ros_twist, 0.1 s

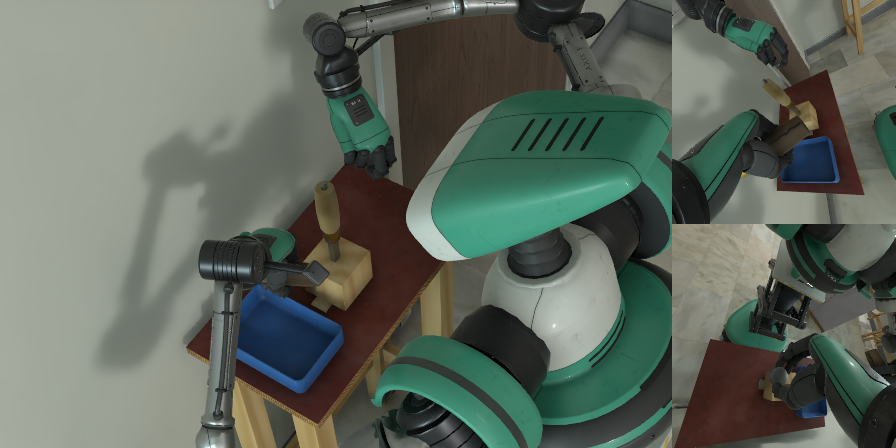R 459 -143 224, 16 -7 -98, -91 37 -18, 20, tips 15 29 124, 24 66 125, 6 64 125, -10 42 56, -22 42 51. L 424 117 223, 0 0 -100, -39 92 0, 0, tips 15 -41 123, 21 -51 124, 5 -47 123, -13 -47 122, -28 -51 109. Base. Camera -262 740 1493, 42 -46 -78, -80 -59 -9

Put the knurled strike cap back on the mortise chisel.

right_twist: {linear: {x: 0.015, y: 0.134, z: 0.149}, angular: {x: 0.01, y: 0.03, z: 0.98}}
right_gripper: {position: 0.006}
right_thumb: {thumb_x: 0.000, thumb_y: 0.000, thumb_z: 0.000}
right_index: {index_x: 0.000, index_y: 0.000, index_z: 0.000}
right_middle: {middle_x: 0.000, middle_y: 0.000, middle_z: 0.000}
right_ring: {ring_x: 0.000, ring_y: 0.000, ring_z: 0.000}
right_little: {little_x: 0.000, little_y: 0.000, little_z: 0.000}
left_twist: {linear: {x: 0.000, y: 0.000, z: 0.000}, angular: {x: 0.00, y: 0.00, z: 0.00}}
left_gripper: {position: 0.000}
left_thumb: {thumb_x: 0.000, thumb_y: 0.000, thumb_z: 0.000}
left_index: {index_x: 0.000, index_y: 0.000, index_z: 0.000}
left_middle: {middle_x: 0.000, middle_y: 0.000, middle_z: 0.000}
left_ring: {ring_x: 0.000, ring_y: 0.000, ring_z: 0.000}
left_little: {little_x: 0.000, little_y: 0.000, little_z: 0.000}
cmd_vel: {linear: {x: 0.000, y: 0.000}, angular: {z: 0.00}}
